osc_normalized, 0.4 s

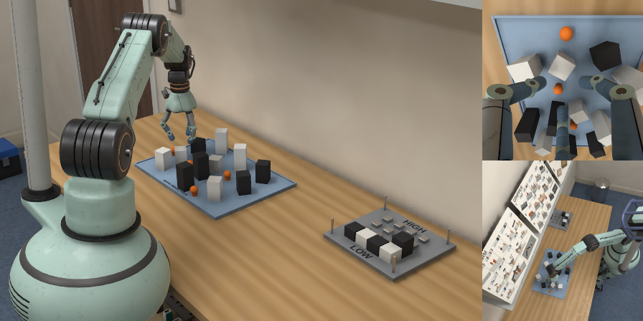R 467 452 104, -1 -1 -100, 87 -49 0, 53, tips 0 -34 146, 30 17 146, -30 18 147. Base. Camera -468 -1102 897, 54 72 -44, 79 -61 -3

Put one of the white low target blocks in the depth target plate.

[-0.023, 0.118, -0.025, 0.013, -0.003, -0.011, 0.26, 0.000, 0.000, 0.000, 0.000, 0.000, 0.000, 0.000, 0.000, 0.000, 0.000, 0.000, 0.000]
